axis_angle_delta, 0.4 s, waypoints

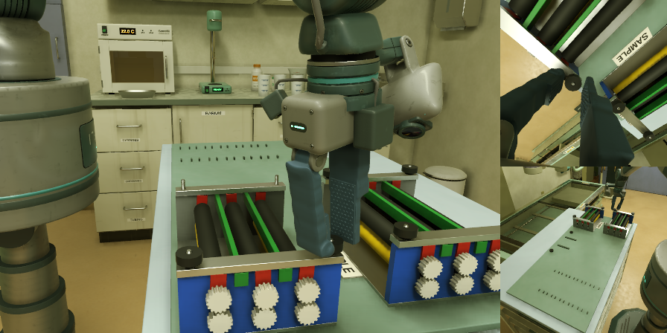R 483 -567 118, 10 4 -99, 90 43 11, 30. Base. Camera 296 -905 296, 24 93 -28, 97 -25 1

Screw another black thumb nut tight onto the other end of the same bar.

position: -1.1 0.8 0.0; rotation: -0.01 0.01 1.00 53.8
base: 0.0 0.0 0.0
